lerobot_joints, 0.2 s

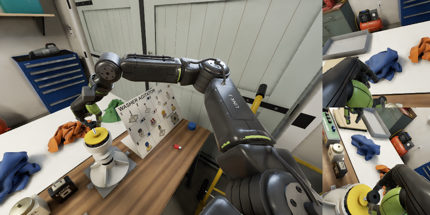R joints 109 37 -93 98 99 -59 11, 501 -53 1098, 0 0 -100, 61 79 0, 13, tips 15 26 124, 15 64 126, 7 45 63, -10 43 56, -22 42 51. L joints 104 63 -93 121 61 -80 102, 503 247 1062, 20 -28 -94, -82 -57 -1, 18, tips 15 -23 124, 15 -70 126, 6 -43 74, -10 -41 66, -22 -39 60. Torso joints 415. Base. Head -37 35. Camera 93 -52 1400, 65 -49 -58, -60 -80 0
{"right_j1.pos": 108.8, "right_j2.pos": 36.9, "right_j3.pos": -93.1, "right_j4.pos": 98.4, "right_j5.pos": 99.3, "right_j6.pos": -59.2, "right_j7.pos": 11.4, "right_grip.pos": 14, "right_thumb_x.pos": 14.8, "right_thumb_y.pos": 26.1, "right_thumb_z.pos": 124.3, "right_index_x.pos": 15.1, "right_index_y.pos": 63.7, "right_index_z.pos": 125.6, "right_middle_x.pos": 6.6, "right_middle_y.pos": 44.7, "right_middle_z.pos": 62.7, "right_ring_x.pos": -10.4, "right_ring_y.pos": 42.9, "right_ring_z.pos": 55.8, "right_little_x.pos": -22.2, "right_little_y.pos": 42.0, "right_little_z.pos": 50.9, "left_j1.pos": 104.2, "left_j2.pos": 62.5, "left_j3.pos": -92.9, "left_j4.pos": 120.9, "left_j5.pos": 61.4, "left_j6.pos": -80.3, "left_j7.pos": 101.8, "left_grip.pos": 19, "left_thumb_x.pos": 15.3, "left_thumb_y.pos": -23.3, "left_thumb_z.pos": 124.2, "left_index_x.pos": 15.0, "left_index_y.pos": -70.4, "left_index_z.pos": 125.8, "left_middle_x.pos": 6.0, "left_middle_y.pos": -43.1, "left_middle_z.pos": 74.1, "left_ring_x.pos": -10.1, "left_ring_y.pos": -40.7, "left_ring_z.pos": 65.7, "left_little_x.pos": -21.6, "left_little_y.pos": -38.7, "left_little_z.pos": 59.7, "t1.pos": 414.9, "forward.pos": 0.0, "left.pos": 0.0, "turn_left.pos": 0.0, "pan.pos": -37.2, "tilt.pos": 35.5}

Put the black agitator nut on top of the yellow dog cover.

{"right_j1.pos": 108.8, "right_j2.pos": 36.4, "right_j3.pos": -93.1, "right_j4.pos": 97.9, "right_j5.pos": 99.4, "right_j6.pos": -59.5, "right_j7.pos": 11.4, "right_grip.pos": 0, "right_thumb_x.pos": 16.2, "right_thumb_y.pos": 41.0, "right_thumb_z.pos": 120.4, "right_index_x.pos": 18.1, "right_index_y.pos": 48.8, "right_index_z.pos": 121.1, "right_middle_x.pos": 6.6, "right_middle_y.pos": 44.8, "right_middle_z.pos": 62.7, "right_ring_x.pos": -10.7, "right_ring_y.pos": 42.3, "right_ring_z.pos": 56.2, "right_little_x.pos": -21.8, "right_little_y.pos": 42.0, "right_little_z.pos": 51.1, "left_j1.pos": 104.2, "left_j2.pos": 62.5, "left_j3.pos": -92.9, "left_j4.pos": 120.9, "left_j5.pos": 61.4, "left_j6.pos": -80.2, "left_j7.pos": 101.8, "left_grip.pos": 19, "left_thumb_x.pos": 15.3, "left_thumb_y.pos": -23.4, "left_thumb_z.pos": 124.2, "left_index_x.pos": 14.7, "left_index_y.pos": -70.1, "left_index_z.pos": 125.7, "left_middle_x.pos": 5.8, "left_middle_y.pos": -43.5, "left_middle_z.pos": 73.8, "left_ring_x.pos": -10.1, "left_ring_y.pos": -40.8, "left_ring_z.pos": 65.8, "left_little_x.pos": -21.4, "left_little_y.pos": -38.6, "left_little_z.pos": 59.6, "t1.pos": 414.9, "forward.pos": 0.0, "left.pos": 0.0, "turn_left.pos": 0.0, "pan.pos": -37.2, "tilt.pos": 35.4}
